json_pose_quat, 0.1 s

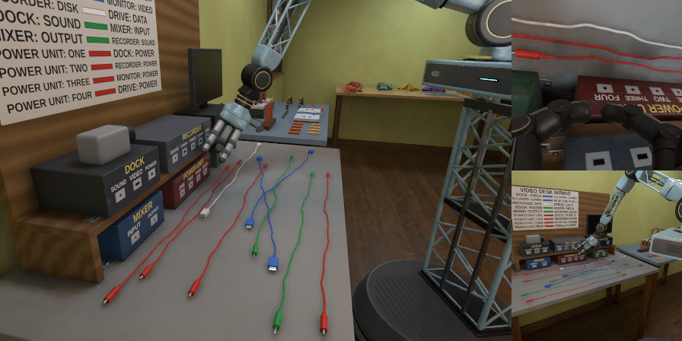R 843 -157 95, 47 8 -88, 14 98 16, 9, tips 0 -18 158, 30 123 159, 0 15 160, -30 123 159. Camera 847 884 421, -12 -93 -35, -99 12 2
{"arm": {"position": [0.843, -0.157, 0.095], "rotation": [0.240, 0.089, 0.965, 0.061], "gripper": 0.009, "thumb": [0.000, -0.018, 0.158], "index": [0.030, 0.123, 0.159], "middle": [0.000, 0.015, 0.160], "ring": [-0.030, 0.123, 0.159]}}

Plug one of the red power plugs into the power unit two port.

{"arm": {"position": [0.843, -0.157, 0.076], "rotation": [0.241, 0.088, 0.965, 0.061], "index": [0.030, 0.126, 0.156], "middle": [0.000, 0.014, 0.160], "ring": [-0.030, 0.126, 0.156]}}
